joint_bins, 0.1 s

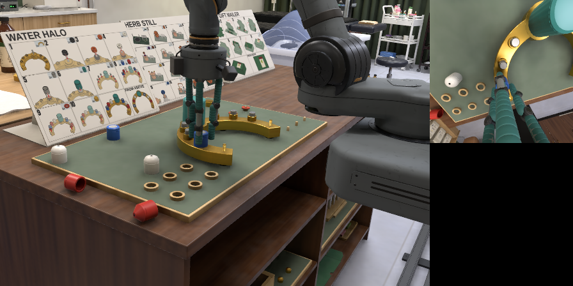R joints -28 35 21 123 -11 42 -44, 498 40 75, 0 0 -100, 45 -89 0, 36. Torso joints 704. Base. Camera -78 850 426, 52 -78 -35, -82 -56 4

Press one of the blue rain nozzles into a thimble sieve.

128 128 128 128 128 128 128 84 128 128 128 128
